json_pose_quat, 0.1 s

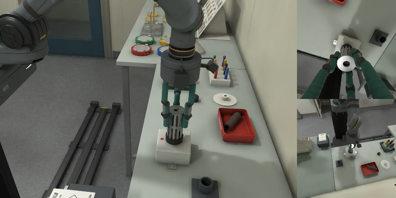R 622 18 128, 0 1 -100, 88 -47 -1, 45. Base. Camera 619 -633 613, -10 83 -54, 99 12 1
{"arm": {"position": [0.622, 0.018, 0.128], "rotation": [0.004, -0.856, -0.517, 0.000], "gripper": 0.045}, "base": [0.000, 0.000, 0.000]}

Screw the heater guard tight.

{"arm": {"position": [0.622, 0.019, 0.128], "rotation": [0.002, -0.958, -0.286, 0.005], "gripper": 0.034}}
